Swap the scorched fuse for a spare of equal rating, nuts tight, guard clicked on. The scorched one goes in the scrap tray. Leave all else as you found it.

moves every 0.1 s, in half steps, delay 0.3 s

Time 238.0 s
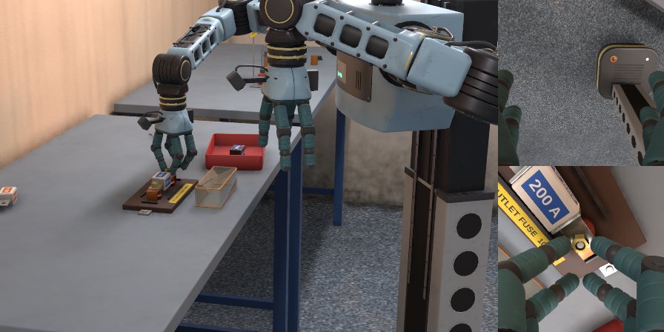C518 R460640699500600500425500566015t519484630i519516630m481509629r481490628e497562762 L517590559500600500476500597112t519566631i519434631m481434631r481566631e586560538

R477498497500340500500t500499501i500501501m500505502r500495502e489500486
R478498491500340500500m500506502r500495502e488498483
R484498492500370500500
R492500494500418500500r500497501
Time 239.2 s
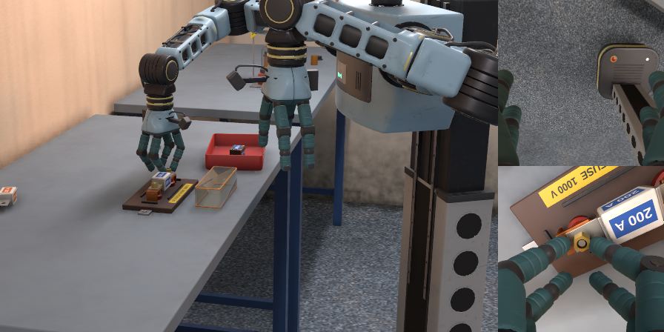C518 R453640699500600500435500424015t519484631i519515630m481515631r481484631e495561758 L517590559500600500476500597112t519566631i519434631m481434631r481566631e586560538

R504500500500524500500t500506497i500491497m500492496r500508496
R509500505500550500500t500510495i500486494m500487493r500513493
R512498506500582500500t500508496i500487495m500490495r500510495
R519498507500614500500t500509496i500487494m500492496r500508496e508494511
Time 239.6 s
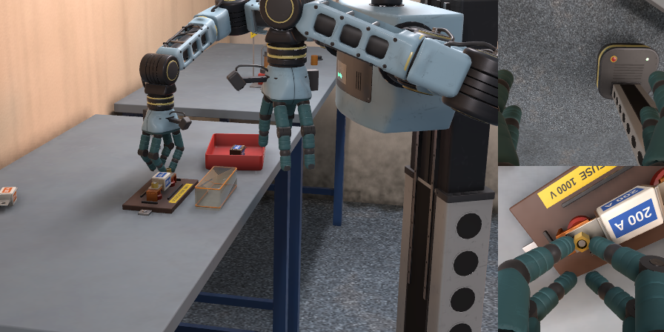C518 R454640699500600500433500426010t519488631i519514631m481511631r481489631e495561759 L517590559500600500476500597112t519566631i519434631m481434631r481566631e586560538

R524498505500638500500i500486494r500508496
R526498502500652500500t500510496
R526498497500658500500
R524498492499660502500e503500504
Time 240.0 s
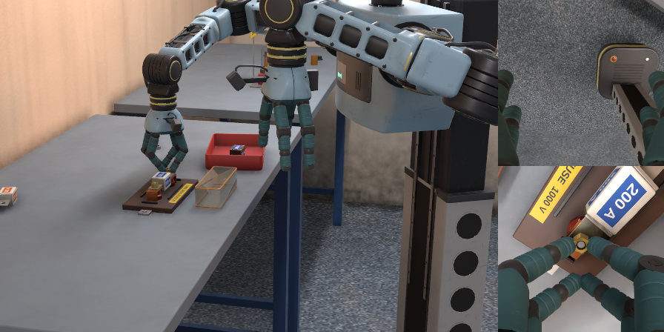C518 R456640700500600500407500464008t518488631i519512630m481506628r481494628e496562760 L517590559500600500476500597112t519566631i519434631m481434631r481566631e586560538

R522498487499660502500e500498500
R520498483499660502500e497494496
R516498481498650499500
R509498487498606499500
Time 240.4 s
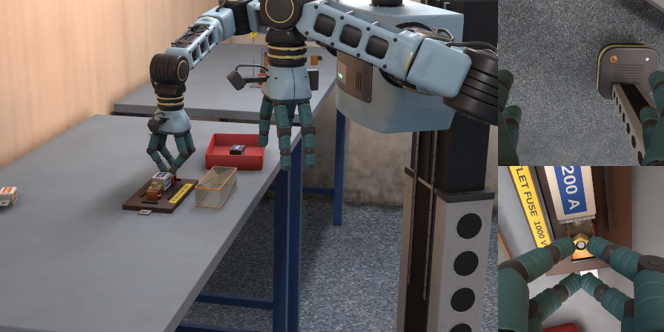C518 R460640699500600500412500548008t518488631i519512630m481506628r481494628e497562761 L517590559500600500476500597112t519566631i519434631m481434631r481566631e586560538

R504498493500560500500
hold
hold
hold
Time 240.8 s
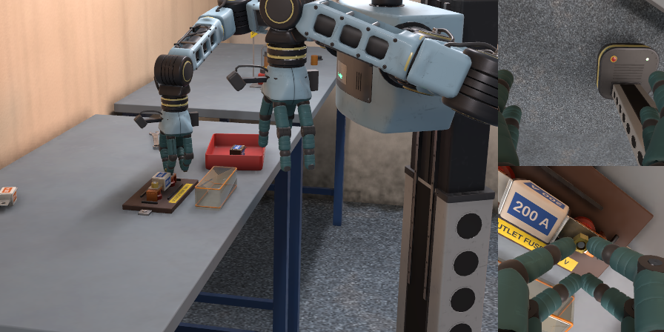C518 R462640696500600500468500595008t518488631i519512630m481506628r481494628e496561761 L517590559500600500476500597112t519566631i519434631m481434631r481566631e586560538

hold
Rt501509496i499487495
R501498503499498502500t500504498i500494497m500496498r500504498
R500498504499490502500t500499500i500501500m500501500r500499500
R498498508499456502500t500498500i500502500m500502500r500498500
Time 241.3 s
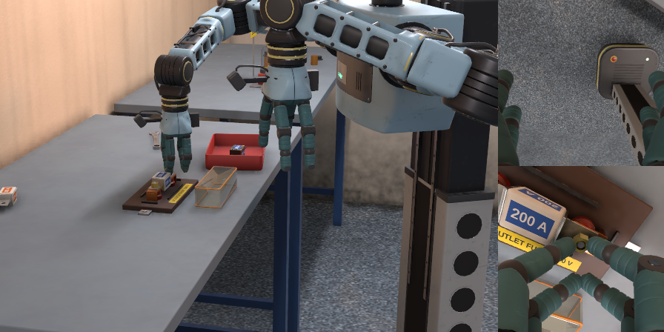C518 R462640696500600500474500597008t518488631i519512630m481506628r481494628e496561760 L517590559500600500476500597112t519566631i519434631m481434631r481566631e586560538

R494498512500416500500t500497500i500503500m500503500r500497500
R489500517500380500500t500498500e503500504
R487500518500358500500i500501500e503496504
R483500516500348500500i500499500e500498500
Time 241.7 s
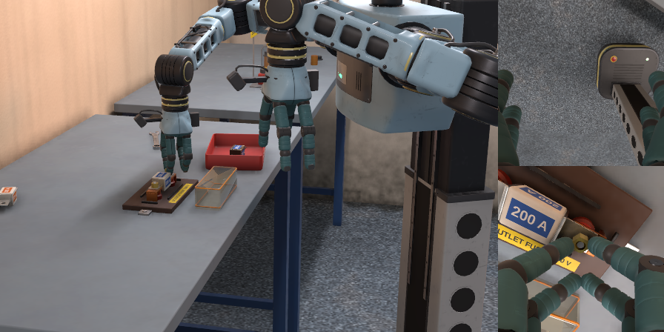C518 R462640697500600500468500595011t518487631i519514630m481507628r481493628e497561761 L517590559500600500476500597112t519566631i519434631m481434631r481566631e586560538

R480500512500342500500e497500496
R479500507500340500500e495502493
R477498502500340500500i500501500m500504501r500496501e492498489
R478498495502340501500t500499500i500501501m500505502r500495502e488496483
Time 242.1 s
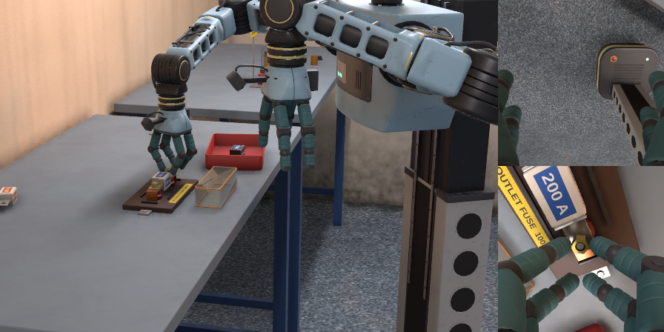C518 R459640699500600500413500550015t518484631i519515630m481509628r481491628e497561762 L517590559500600500476500597112t519566631i519434631m481434631r481566631e586560538

R479498492501348503500
R486500493500390500500
R494498495500438500500m500502501r500498501
R499500497500474500500i500502500
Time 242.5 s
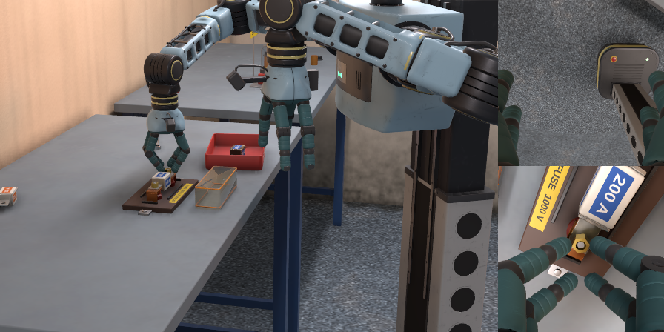C518 R456640699500600500407500464015t518484631i519515630m481512629r481488629e496561760 L517590559500600500476500597112t519566631i519434631m481434631r481566631e586560538

hold
hold
Ri500503501
hold
